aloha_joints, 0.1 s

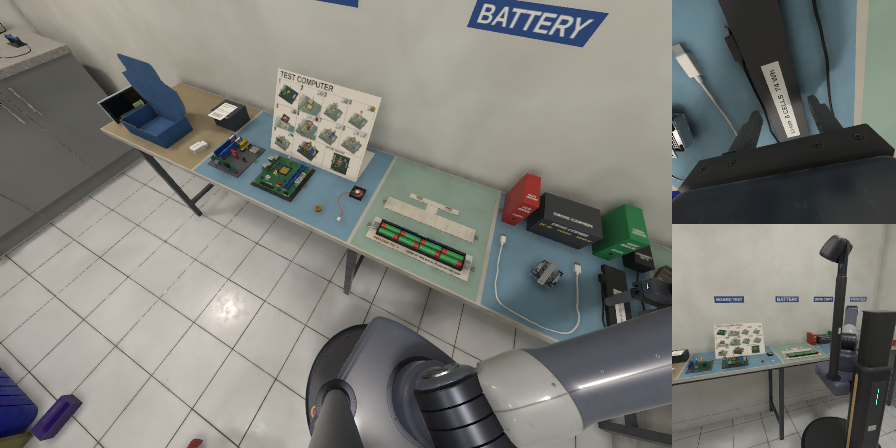R joints 36 68 41 0 72 -44, 574 -372 831, -1 0 -100, 15 -99 0, 67. Torso joints 469. Base. Head 36 58. Camera -3 193 1480, 43 31 -85, 59 -81 0
[0.624, 1.180, 0.712, -0.007, 1.254, -0.771, 0.61, 0.469, 0.000, 0.000, 0.000, 0.630, 1.012]

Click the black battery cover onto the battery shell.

[0.623, 1.196, 0.714, -0.007, 1.237, -0.765, 0.61, 0.469, 0.000, 0.000, 0.000, 0.629, 1.012]
